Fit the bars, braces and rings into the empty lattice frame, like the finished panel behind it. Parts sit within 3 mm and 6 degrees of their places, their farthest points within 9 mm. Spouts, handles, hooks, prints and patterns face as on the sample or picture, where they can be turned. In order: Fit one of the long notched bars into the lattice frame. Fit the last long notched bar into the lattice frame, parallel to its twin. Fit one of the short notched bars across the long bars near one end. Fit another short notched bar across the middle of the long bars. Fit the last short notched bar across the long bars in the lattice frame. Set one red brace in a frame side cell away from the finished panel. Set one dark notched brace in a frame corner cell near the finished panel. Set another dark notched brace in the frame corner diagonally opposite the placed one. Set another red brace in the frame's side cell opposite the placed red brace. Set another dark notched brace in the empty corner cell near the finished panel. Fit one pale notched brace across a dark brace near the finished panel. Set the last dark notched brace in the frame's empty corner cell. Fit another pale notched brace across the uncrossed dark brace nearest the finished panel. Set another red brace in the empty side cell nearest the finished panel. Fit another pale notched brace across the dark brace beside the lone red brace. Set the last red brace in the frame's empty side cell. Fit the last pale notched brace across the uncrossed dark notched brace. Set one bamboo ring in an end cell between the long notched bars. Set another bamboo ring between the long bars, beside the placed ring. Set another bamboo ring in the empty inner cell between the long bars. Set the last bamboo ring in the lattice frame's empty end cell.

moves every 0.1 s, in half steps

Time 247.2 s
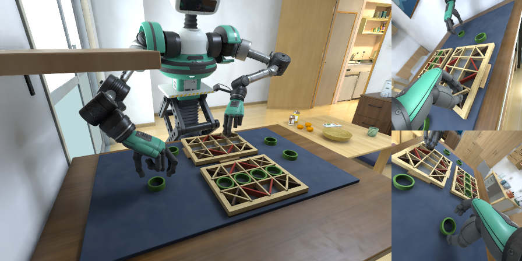C523 R471578361502600499599498511059t515510624i524583625m507584625r490540566l478539560e421536434 L534581439496600492532509594008t515466624i524444626m506442625r490458556l478459552e608520520

Lt500502500i500495500r500501506l500501503
L500494500t500499500r500501505l501502504
L500480500t500499500l501501504
L503472503503504497500r500500502l501501504
L505480506510510494500r500500502
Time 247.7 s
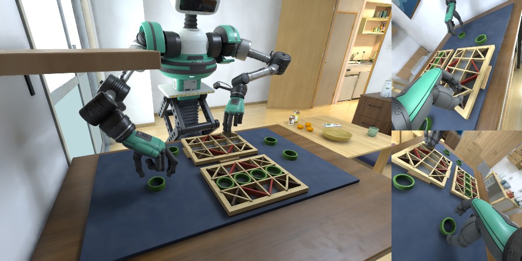C523 R471578361502600499599498511059t515510624i524583625m507584625r490540566l478539560e421536434 L534578439496600493532508594013t515467624i524439626m506439625r490460562l479461557e609518520

L509492508516514491500r500500502l500500502
L512498511518514490500r500500502
L511500509516512491500r500500502e501476483
L505506506509508495500
L501510502
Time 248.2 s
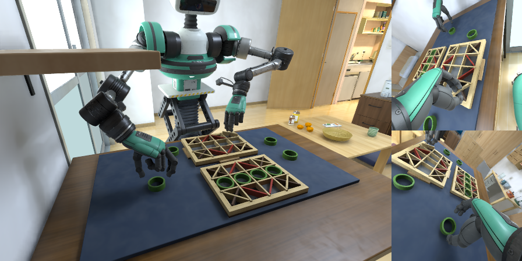C523 R471578361502600499599498511059t515510624i524583625m507584625r490540566l478539560e421536434 L537577442503600506543493590013t515467624i524439626m506439625r490460566l478461560e609513516

L500514500
L501514502
L501514502
L501514502
L501514502
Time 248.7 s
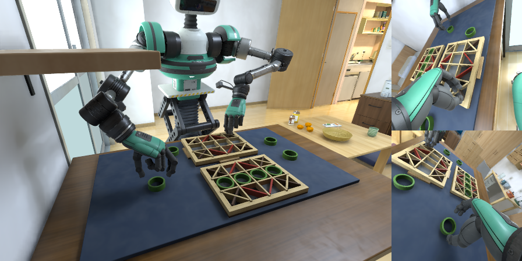C523 R471578361502600499599498511059t515510624i524583625m507584625r490540566l478539560e421536434 L537580442503600506543493590013t515467624i524440625m506439625r490460566l478461560e609514516

L501514502
Li500499500
Li500498501
Li500497501
hold
L504506505i500496502m500499501
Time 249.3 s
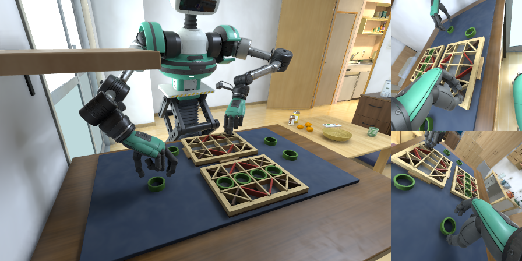C523 R471578361502600499599498511059t515510624i524583625m507584625r490540566l478539560e421536434 L537580441503600505543494590012t515467624i523442624m506440625r490460566l478461560e609514516

L503494503
L508482501t500505500i500490501m500495500
L517470495500502500500t500510500i500485500m500490500
L529468490498506501500t500515500i500485499m500485500
L546478486496512501500t500517500i500485499m500483500
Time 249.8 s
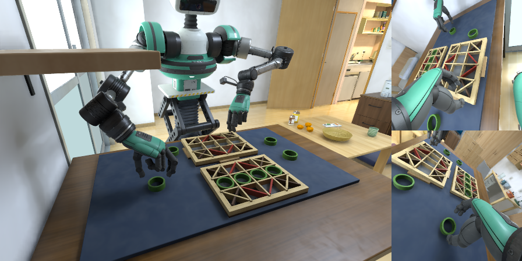C523 R471578361502600499599498511059t515510624i524583625m507584625r490540566l478539560e421536434 L541575441503600505546494589038t515479624i523424626m506427625r490460566l478461560e610511518

L559490482496514501500t500514500m500487500
L562498480497514503500m500492500
L562500480497514503500
L564500481497514503500
L564498481495514504500e505488514
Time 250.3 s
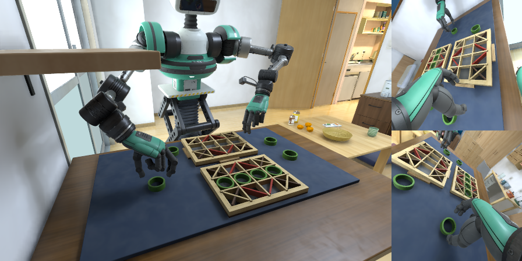C523 R471578361502600499599498511059t515510624i524583625m507584625r490540566l478539560e421536434 L558574435501600501557498582058t515490624i523417625m507416625r490460566l478461560e613508525

L564500481494514502500
L564500481496514501500
L564502481497514503500
L558504481497512503500
L543512486498510501500
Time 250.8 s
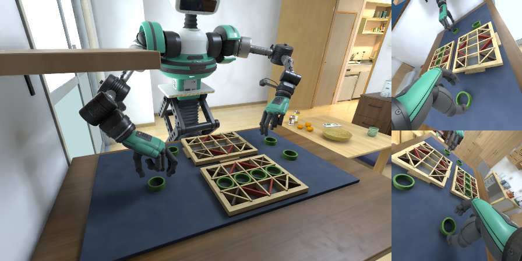C523 R471578361502600499599498511059t515510624i524583625m507584625r490540566l478539560e421536434 L575575430499600498567502575058t515490624i523417625m507416625r490460566l478461560e613508527

L527516492498506501500
L513510497
L503504500
hold
hold
L498510501
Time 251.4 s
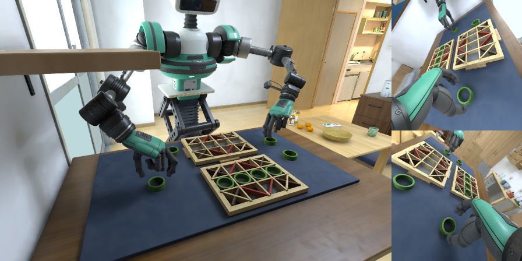C523 R471578361502600499599498511059t515510624i524583625m507584625r490540566l478539560e421536434 L577577430498600497568503573058t515490624i523417625m507416625r490460566l478461560e612510526

L498520501502502499500
L498526501
L500524500
L500522500
L500516500t500496500i500503500m500503500
